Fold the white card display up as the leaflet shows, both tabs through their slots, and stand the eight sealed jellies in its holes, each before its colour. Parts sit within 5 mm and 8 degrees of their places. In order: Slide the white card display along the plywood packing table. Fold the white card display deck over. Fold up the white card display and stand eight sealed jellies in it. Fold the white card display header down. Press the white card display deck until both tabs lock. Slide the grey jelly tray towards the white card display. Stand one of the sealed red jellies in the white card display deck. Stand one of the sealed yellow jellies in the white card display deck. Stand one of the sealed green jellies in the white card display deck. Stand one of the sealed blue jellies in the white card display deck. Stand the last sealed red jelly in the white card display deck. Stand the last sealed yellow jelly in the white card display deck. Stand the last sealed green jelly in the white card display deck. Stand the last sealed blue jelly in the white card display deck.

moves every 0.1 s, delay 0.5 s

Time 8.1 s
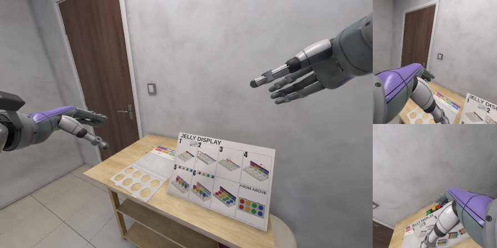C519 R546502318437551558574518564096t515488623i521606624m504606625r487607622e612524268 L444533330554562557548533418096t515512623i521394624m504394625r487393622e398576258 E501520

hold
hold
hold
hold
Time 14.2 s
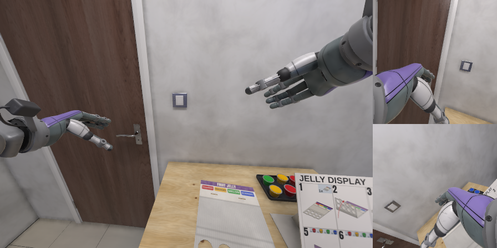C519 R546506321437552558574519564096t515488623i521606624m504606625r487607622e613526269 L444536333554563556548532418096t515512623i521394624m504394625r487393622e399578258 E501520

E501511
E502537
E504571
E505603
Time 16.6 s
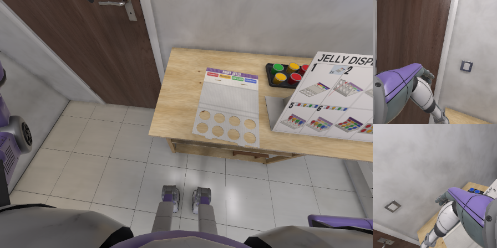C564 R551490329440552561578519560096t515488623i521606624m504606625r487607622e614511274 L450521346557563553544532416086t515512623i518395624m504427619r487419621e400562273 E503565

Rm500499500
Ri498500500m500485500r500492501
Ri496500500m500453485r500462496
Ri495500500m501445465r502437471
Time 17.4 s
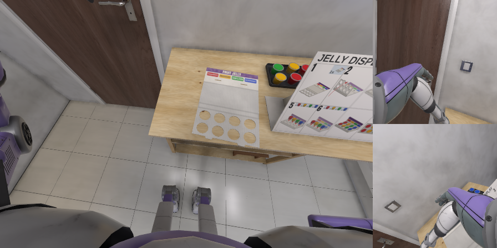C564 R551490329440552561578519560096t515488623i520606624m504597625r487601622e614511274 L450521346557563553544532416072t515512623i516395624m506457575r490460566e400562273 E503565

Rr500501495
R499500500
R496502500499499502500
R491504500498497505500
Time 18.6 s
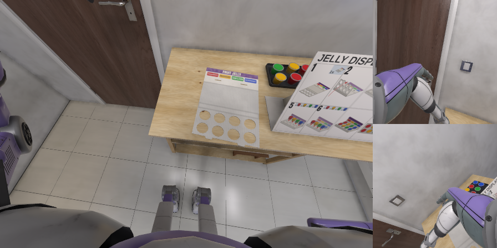C564 R543494328428546552568532565072t515488623i516606624m506543575r490540566e614514275 L450521346557563553544532416071t515512623i516395624m506457575r490460566e400562273 E503565

R459499475469487540500e498524502
R465492475464488542500e499526500
R473486477459489544500e497527499
R482480482453490545500e498529497
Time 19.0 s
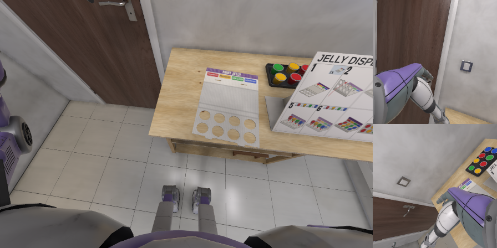C564 R525498323408523531538566565072t515488623i516606624m506543575r490540566e613521276 L450521346557563553544532416071t515512623i516395624m506457575r490460566e400562273 E503565

R491476490448490546500e497531496
R501474501444491546500e496532495
R511477512441491546500e495533493
R520484524438491546500e495533491
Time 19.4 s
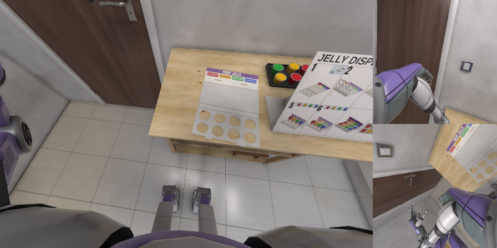C564 R509495313404476516481594527072t515488623i515606624m506543575r490540566e612531277 L450521346557563553544532416071t515512623i516395624m506457575r490460566e400562273 E503565

R526494534437491546500e495533489
R531507543436491546500
R534522548436492546500
R535538551436494545500
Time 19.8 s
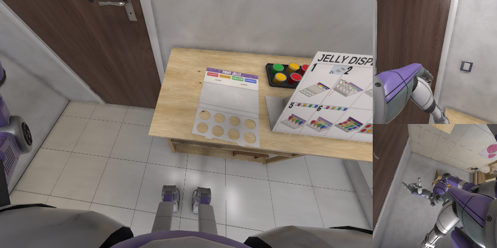C564 R508484311431440540428556459072t515488623i515606624m506543575r490540566e611543275 L450521346557563553544532416071t515512623i516395624m506457575r490460566e400562273 E503565

R534552548438496544500
R530564542441498542500e494527481
R526575534443501541500e494525481
R522579523447503537500e495521481
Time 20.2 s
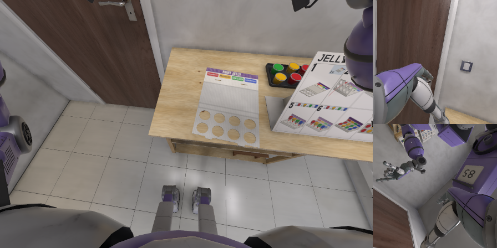C564 R520484328458462582431455443072t515488623i515606624m506543575r490540566e609555269 L450521346557563553544532416071t515512623i516395624m506457575r490460566e400562273 E503565

R518583513449505534500e496519481
R514579503454507530500e496516482
R510577495457508526500e496514483
R507568488461508522500e497511485
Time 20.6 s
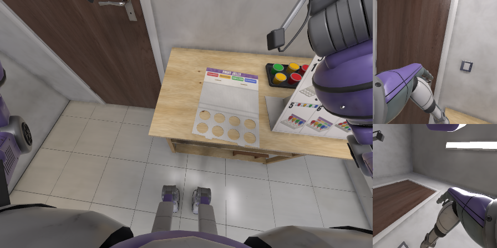C564 R533508347459516590482402509072t515488623i515606624m506543575r490540566e607566262 L450521346557563553544532416071t515512623i516395624m506457575r490460566e400562273 E503565

R505561484465508518500e497509486
R503552482470507514500e497508488
R502543482475507511500e498506490
R502533484481506508500
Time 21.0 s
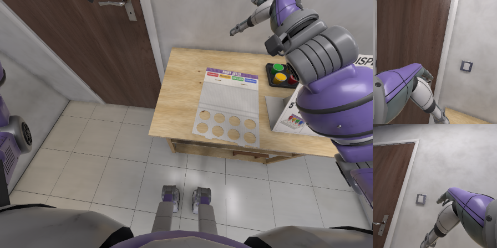C564 R540543350448551568527434570072t515488623i515606624m506543575r490540566e606573254 L450520345557563553544532416071t515512623i516395624m506457575r490460566e400562273 E503565

R501522489487504505500
R500514493491502503500
hold
R500501499
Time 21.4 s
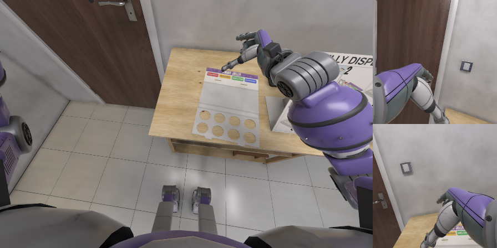C564 R541568343439564547546481587072t515488623i515606624m506543575r490540566e604577248 L450521346557563553544532416071t515512623i516395624m506457575r490460566e400562273 E503565

hold
hold
R503506509500503500500t500501500i500499500 L498521488503506498500t500498500i500501500e509531476
R505513519499507499500t500507502i500493502 L496541475507512496500t500493502i500507502e516556447
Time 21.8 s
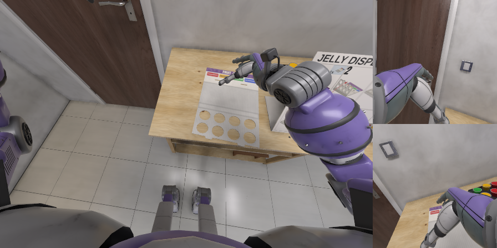C564 R541577338436567539552500586072t515488623i515606624m506543575r490540566e604578247 L450521346557563553544532416071t515512623i516395624m506457575r490460566e400562273 E503565

R505516523499508499500t500512501i500489501 L493551469508515496500t500488501i500511501e522560428
R505515523499508499500t500515501i500485501 L493551468508515496500t500485501i500515501e527549424
R507516523499509499500t500511500i500488500 L493552468509515495500i500512500e531538424
R507517523499509499500t500510500i500488500 L494551469508514495500t500490500i500512500e531526431
R506516523500508499500t500512500i500488500 L493550470508514496500t500488500i500512500e531516441
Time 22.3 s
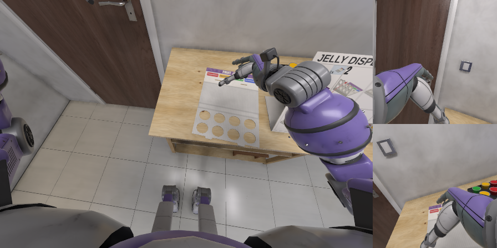C564 R542578341438567540554500584070t515489623i515604624m506543575r490540566e602579248 L449526342561560552539533414069t515511623i516396624m506457575r490460566e403573263 E503565

R506516523500508499500t500512500i500488500 L493551469508515496500t500488500i500512500e532511452
R506517522499509498500t500510500i500495500 L494552469508515495500t500490500i500512500e532509464
R505517522499509498500t500507500i500495500 L494552469508515495500t500491500i500512500e529508476
R505516521499508499500t500501499i500495499m500500499 L495550470509515495500t500492500i500505500
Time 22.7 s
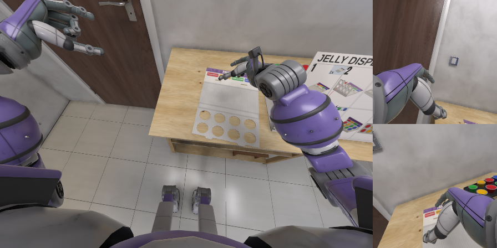C564 R545585350444569546564501577046t515504625i516588625m506543575r490540566e596582253 L447547329575550544523542412046t515495625i516412625m506457575r490460566e416590232 E503565

R505516521499508499500t501512498i501483497m500500497r500501498 L495551469509516495500i500502500
R505517519500506499500t500500499i500499500m500501500r500501500 L496551470509517496500t500493498i500510498m500500499r500500499
R504518517500504499500t501511498i501491498m500500499r500500499 L496550471508516497500t500498500i500503500m500499500r500500501
R505520516t499496501i499508501m500500502r500499501 L496552471508517496500t500496499i500504499r500500501
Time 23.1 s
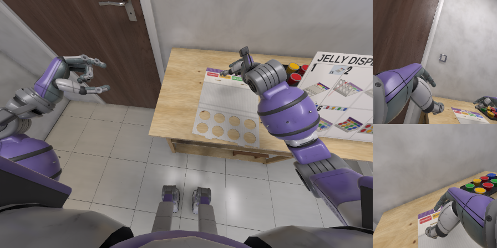C564 R548592360451571551572500569027t515517625i516576625m506543575r490540566e589585258 L445567316585540534509551415025t515482625i516427626m506457575r490460566e429594216 E503565

R504518515500502500500m500500501 L497549473507516496500t501485496i502511496m500500498r500500498
R504519514r500500501 L502545479506513497500t500499500i499500500m499500500r500500499
R503520512e495498506 L507541485504509499500i499495501m500500501
R503521511 L512537493502505500500m500500501r500500501
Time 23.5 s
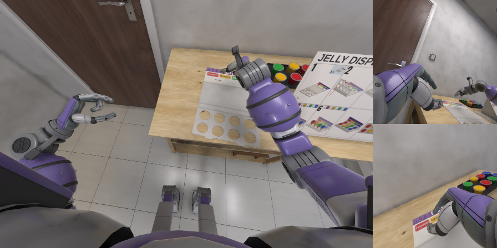C564 R550599369457571555579500562017t516523623i516567624m506544573r490541565e583586262 L443588303593531520496562422012t515474624i516436625m506457574r490460565e434595214 E503565

R503518510 L514531498r500500501
R501512507 L511520500e499501504
R501504503
L500501500
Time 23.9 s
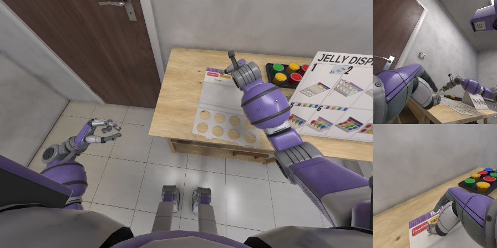C564 R552607375458572556580500560022t515521624i515573625m506544574r490540566e580586264 L443607292597524505487570430003t516467623i516440624m506456573r490460565e433596219 E503565

hold
R500502500
R500513501
R501523502
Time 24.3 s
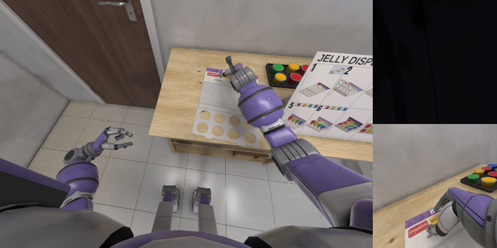C564 R552613379458572556580500560023t515521624i515573625m506544574r490540566e578586266 L447618291597524503485571431012t515472624i515434625m506456574r490460566e433596221 E503565

R501523502
R500515501 L500499500
R496507499
R491507496i499501501
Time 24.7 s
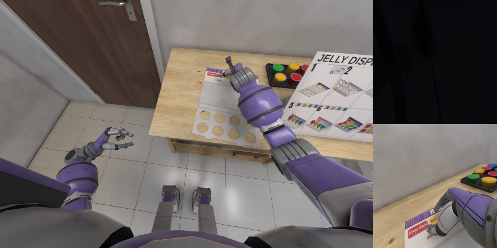C564 R552614379458572556580500560023t515521624i515573625m506544574r490540566e578586266 L447618291597524503484571431012t515473624i515434625m506456574r490460566e433596221 E503565

R480507494
R469507491e486506498
R463507489i499496500e484507498
R464507489t498497500
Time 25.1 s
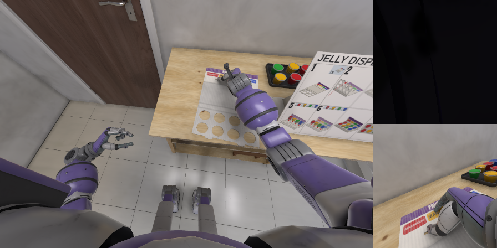C564 R553621380458571556580499560022t515521624i516573625m506544574r490540566e576587265 L447618291597524503484571431012t515473624i515434625m506456574r490460566e433596221 E503565

R463506490e482505499
R463505490t499498500i498497499e487501502
R463506489e487501503
R463507489e482503500
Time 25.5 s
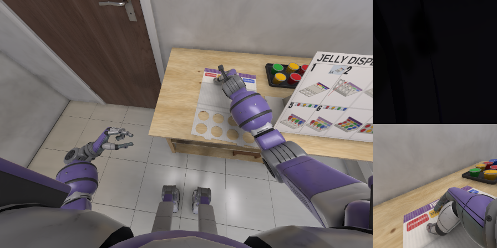C564 R544621377459571557580499560022t516522624i516575626m506544574r490540566e571589264 L447618291597524503484571431012t515473624i515434625m506456574r490460566e433596221 E503565

R462507488e478504499
R462507489e477504499
R463507489
R463507489
